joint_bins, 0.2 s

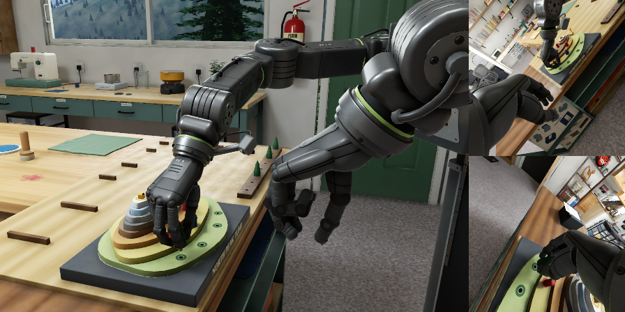R joints 89 -3 -104 54 88 -43 16, 620 133 80, -1 0 -100, 71 71 -1, 12, tips 12 27 105, 21 51 106, 5 52 105, -8 35 51, -18 34 47. L joints 94 76 -88 101 105 -60 -22, 510 330 183, 0 0 -100, -72 70 0, 15, tips 13 -25 105, 20 -54 105, 6 -53 106, -8 -34 56, -18 -33 50. Torso joints 666. Base. Camera 663 649 366, -22 -93 -30, -97 23 1

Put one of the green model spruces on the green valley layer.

128 128 128 128 128 128 128 0 128 128 128 128 127 128 128 128 128 128 128 128 128 128 128 128 128 128 128 128 128 128 48 128 128 128 128 128 128 128 128 128 128 128 128 128 128 128 128 128 128 128
